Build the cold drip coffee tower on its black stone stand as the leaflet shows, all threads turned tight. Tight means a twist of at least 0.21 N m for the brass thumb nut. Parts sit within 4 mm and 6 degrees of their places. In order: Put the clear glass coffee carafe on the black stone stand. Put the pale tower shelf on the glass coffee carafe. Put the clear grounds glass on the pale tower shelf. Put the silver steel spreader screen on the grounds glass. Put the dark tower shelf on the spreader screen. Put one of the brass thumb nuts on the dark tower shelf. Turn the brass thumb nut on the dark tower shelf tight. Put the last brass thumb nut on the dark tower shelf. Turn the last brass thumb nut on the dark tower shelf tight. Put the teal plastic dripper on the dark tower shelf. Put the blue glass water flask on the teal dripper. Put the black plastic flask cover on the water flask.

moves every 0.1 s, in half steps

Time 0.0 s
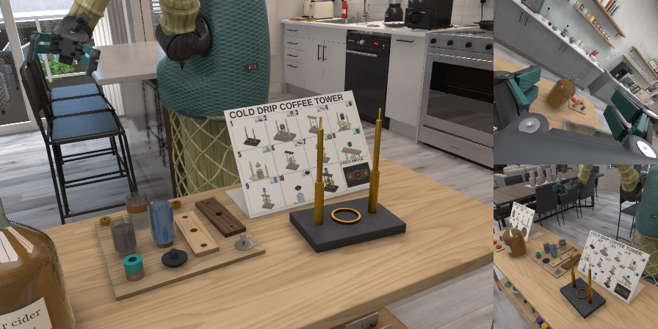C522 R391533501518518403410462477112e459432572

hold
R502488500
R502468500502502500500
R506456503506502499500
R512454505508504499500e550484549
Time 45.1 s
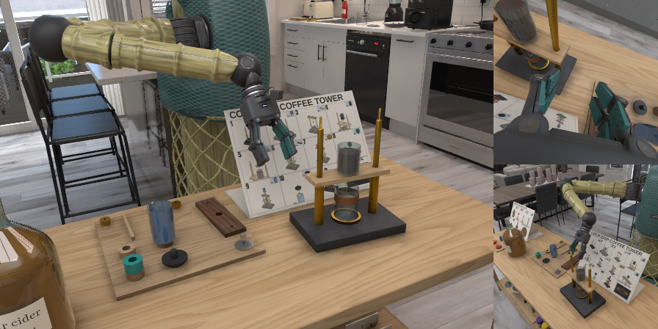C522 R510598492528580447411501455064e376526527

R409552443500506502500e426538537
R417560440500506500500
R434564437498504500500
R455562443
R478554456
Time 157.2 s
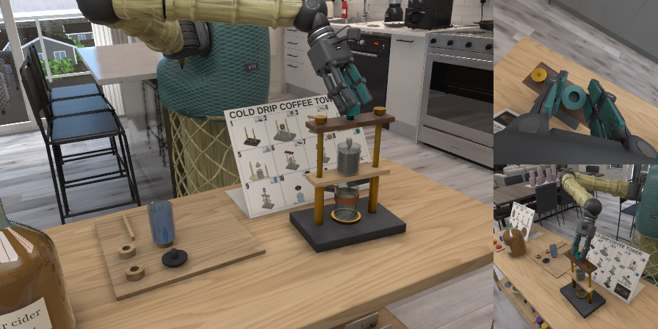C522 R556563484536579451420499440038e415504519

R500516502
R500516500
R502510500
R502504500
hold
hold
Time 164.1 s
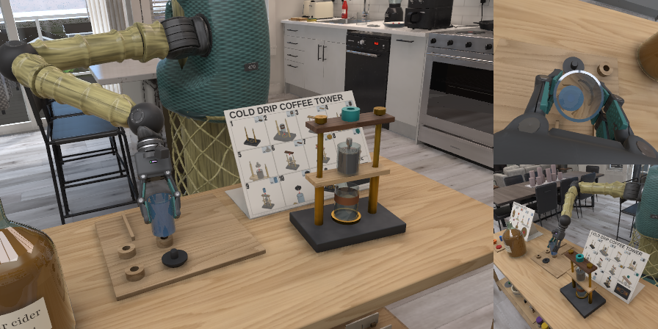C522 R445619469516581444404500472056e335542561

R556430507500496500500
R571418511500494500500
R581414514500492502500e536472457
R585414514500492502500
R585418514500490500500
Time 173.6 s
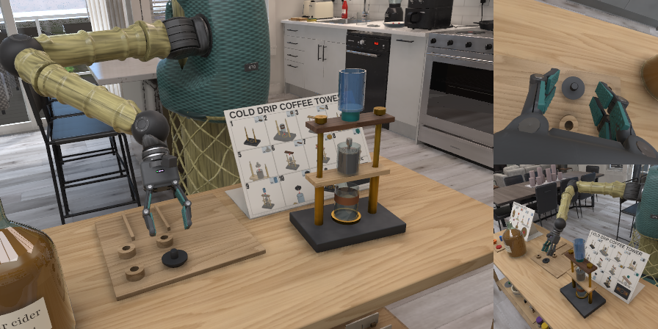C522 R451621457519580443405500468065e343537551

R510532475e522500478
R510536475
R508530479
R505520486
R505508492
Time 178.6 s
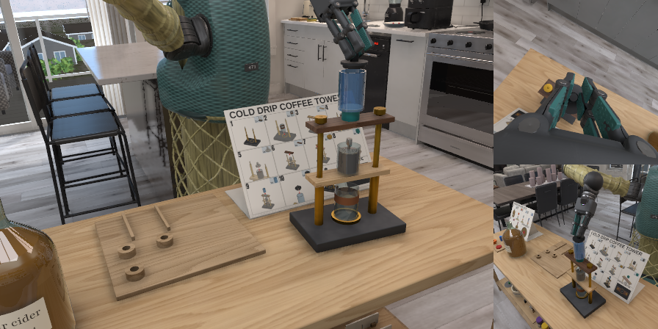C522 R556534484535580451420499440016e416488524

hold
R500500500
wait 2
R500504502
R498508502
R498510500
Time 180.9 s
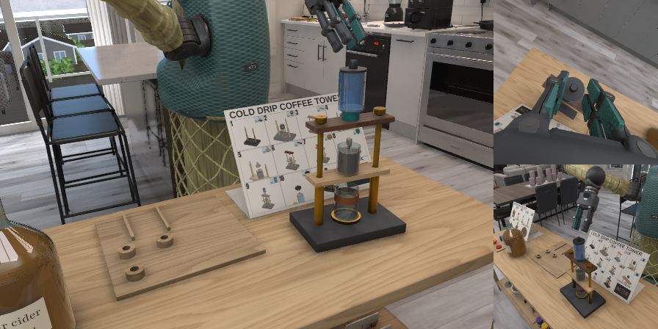C522 R552530489536580451420499440035e410485527

R472436542
R477448532
R484464521
R493482511
hold
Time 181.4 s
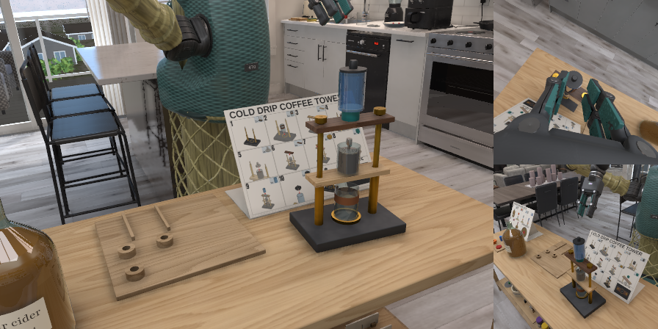C522 R546516498536580451420499440035e405480530

hold
hold
hold
hold
hold
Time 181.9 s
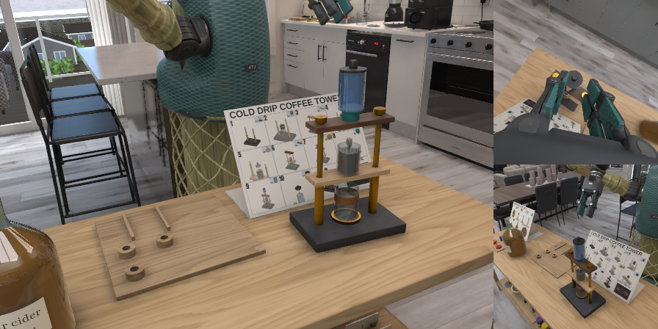C522 R546516498535580451420499440035e406480530

hold
hold
hold
hold
hold
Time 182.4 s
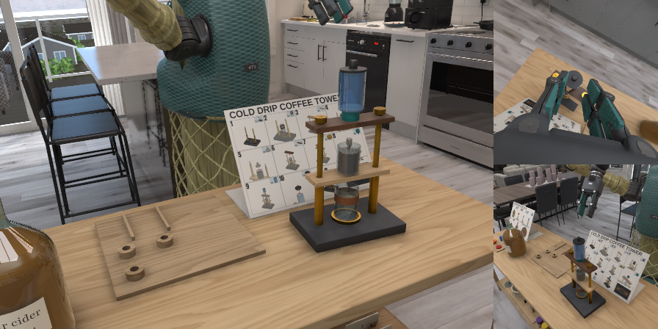C522 R546516498535580451420499440035e406480530

done
